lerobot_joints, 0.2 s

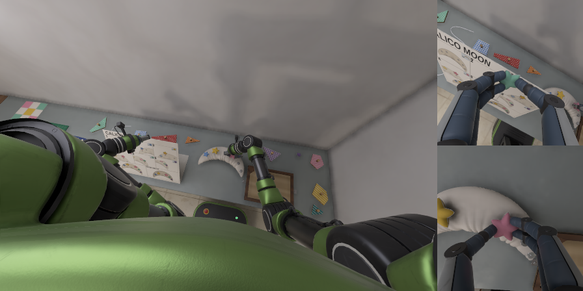R joints -20 5 79 39 -73 88, 479 -11 74, 13 1 -99, 18 -98 2, 22, tips 0 -30 144, 12 8 146, -12 10 147. L joints 62 -11 131 63 -110 70, 368 436 332, 57 15 -81, 40 -91 11, 14, tips 0 16 145, 12 -15 146, -12 -15 146. Torso joints 760. Base. Head 11 64. Camera 93 13 985, 43 8 -90, 19 -98 0
{"right_j1.pos": -19.9, "right_j2.pos": 4.7, "right_j3.pos": 79.1, "right_j4.pos": 39.1, "right_j5.pos": -73.4, "right_j6.pos": 88.3, "right_grip.pos": 17, "right_thumb_x.pos": 0.0, "right_thumb_y.pos": -30.1, "right_thumb_z.pos": 144.4, "right_index_x.pos": 11.5, "right_index_y.pos": 8.2, "right_index_z.pos": 146.3, "right_middle_x.pos": -11.5, "right_middle_y.pos": 9.5, "right_middle_z.pos": 146.8, "left_j1.pos": 61.9, "left_j2.pos": -11.4, "left_j3.pos": 131.4, "left_j4.pos": 62.6, "left_j5.pos": -110.4, "left_j6.pos": 69.5, "left_grip.pos": 11, "left_thumb_x.pos": 0.0, "left_thumb_y.pos": 16.3, "left_thumb_z.pos": 145.2, "left_index_x.pos": 11.5, "left_index_y.pos": -15.0, "left_index_z.pos": 146.3, "left_middle_x.pos": -11.5, "left_middle_y.pos": -14.6, "left_middle_z.pos": 146.2, "t1.pos": 760.5, "forward.pos": 0.0, "left.pos": 0.0, "turn_left.pos": 0.0, "pan.pos": 11.1, "tilt.pos": 64.1}

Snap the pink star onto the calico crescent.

{"right_j1.pos": -19.8, "right_j2.pos": 4.8, "right_j3.pos": 78.3, "right_j4.pos": 39.4, "right_j5.pos": -73.0, "right_j6.pos": 87.7, "right_grip.pos": 5, "right_thumb_x.pos": 0.0, "right_thumb_y.pos": -12.0, "right_thumb_z.pos": 139.3, "right_index_x.pos": 11.5, "right_index_y.pos": -4.3, "right_index_z.pos": 140.3, "right_middle_x.pos": -11.5, "right_middle_y.pos": -4.5, "right_middle_z.pos": 140.8, "left_j1.pos": 61.9, "left_j2.pos": -11.4, "left_j3.pos": 131.3, "left_j4.pos": 62.6, "left_j5.pos": -110.3, "left_j6.pos": 69.5, "left_grip.pos": 0, "left_thumb_x.pos": 0.0, "left_thumb_y.pos": 3.1, "left_thumb_z.pos": 140.1, "left_index_x.pos": 11.5, "left_index_y.pos": -1.2, "left_index_z.pos": 140.5, "left_middle_x.pos": -11.5, "left_middle_y.pos": -2.8, "left_middle_z.pos": 141.4, "t1.pos": 760.6, "forward.pos": 0.0, "left.pos": 0.0, "turn_left.pos": 0.0, "pan.pos": 11.1, "tilt.pos": 64.1}
